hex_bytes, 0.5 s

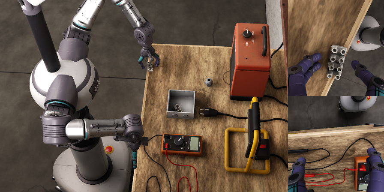R -105 1370 689, 0 100 0, 11 0 99, 83, tips 0 -50 96, 8 49 97, -8 49 97. L -64 1478 1134, 7 98 -16, -98 3 -22, 43, tips 0 28 96, 8 -26 97, -8 -26 97. Camera 1492, -5 83 55, 100 6 0

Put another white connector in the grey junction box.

8008008008008008000008008008008008008008008008008077FF8388027FD7FD9C68007A380080085E80080085D802
